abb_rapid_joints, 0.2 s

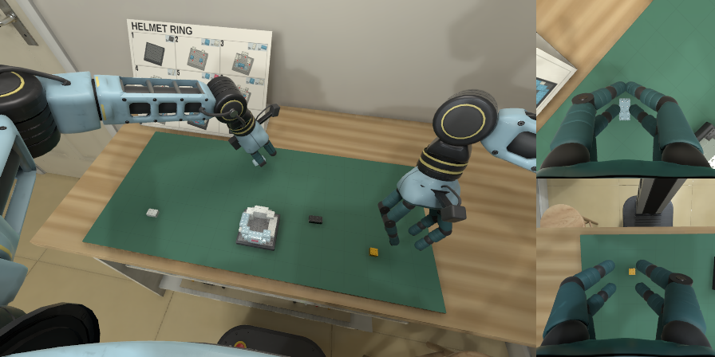R joints 89 56 -92 114 107 -99 -30, 354 -203 931, -37 1 -93, 1 100 1, 27, tips 19 -22 131, 19 21 131, -19 22 131, -19 -22 131. L joints 94 36 -111 90 -89 50 -85, 564 101 861, 25 -28 -93, -75 -66 0, 0, tips 19 7 130, 19 -7 130, -19 -15 131, -19 13 131. Torso joints 663. Base. Head 10 53. Camera 127 12 1354, 58 10 -80, 17 -98 0
T_ROB_R: MoveAbsJ [89.4,56.1,-91.9,113.9,107.5,-98.9,-30.4], vmax, fine, tool0;
T_ROB_R: g_MoveTo 26.8;
T_ROB_R: Set_thumb [18.6,-21.6,131.1];
T_ROB_R: Set_index [18.6,21.5,131.2];
T_ROB_R: Set_middle [-18.6,21.9,131.2];
T_ROB_R: Set_ring [-18.6,-21.8,130.8];
T_ROB_L: MoveAbsJ [94.4,36.3,-110.7,90.2,-88.8,49.6,-84.7], vmax, fine, tool0;
T_ROB_L: g_MoveTo 0.0;
T_ROB_L: Set_thumb [18.6,6.7,130.3];
T_ROB_L: Set_index [18.6,-6.8,130.4];
T_ROB_L: Set_middle [-18.6,-15.3,130.8];
T_ROB_L: Set_ring [-18.6,12.9,130.7];
Set_torso [662.8];
Set_base [0.0,0.0,0.0];
Set_head [10.0,53.4];

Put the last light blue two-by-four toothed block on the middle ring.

T_ROB_R: MoveAbsJ [89.4,56.1,-91.9,114.0,107.4,-98.9,-30.4], vmax, fine, tool0;
T_ROB_R: g_MoveTo 26.9;
T_ROB_R: Set_thumb [18.6,-22.0,131.3];
T_ROB_R: Set_index [18.6,21.6,131.2];
T_ROB_R: Set_middle [-18.6,22.6,131.2];
T_ROB_R: Set_ring [-18.6,-21.9,130.7];
T_ROB_L: MoveAbsJ [101.4,39.4,-113.7,112.3,-106.9,53.9,-41.9], vmax, fine, tool0;
T_ROB_L: Set_thumb [18.6,4.3,129.9];
T_ROB_L: Set_index [18.6,-3.4,129.0];
T_ROB_L: Set_middle [-18.6,-10.7,129.4];
T_ROB_L: Set_ring [-18.6,8.3,129.2];
Set_base [-0.1,0.0,0.0];
Set_head [10.1,53.4];
